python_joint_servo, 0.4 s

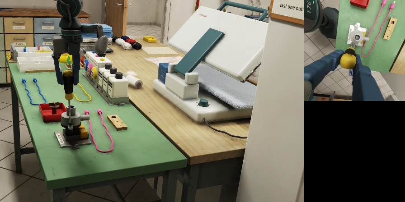R joints 25 12 119 0 46 73, 432 -188 245, 4 -2 -100, 99 -14 4, 31. Torso joints 246. Base. Camera 75 -1369 640, 46 82 -35, 88 -46 8
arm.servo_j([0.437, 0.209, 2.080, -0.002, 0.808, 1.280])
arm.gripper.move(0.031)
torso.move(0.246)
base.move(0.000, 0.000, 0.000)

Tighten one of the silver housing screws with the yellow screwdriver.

arm.servo_j([0.433, 0.183, 2.083, -0.003, 0.828, 1.113])
arm.gripper.move(0.000)
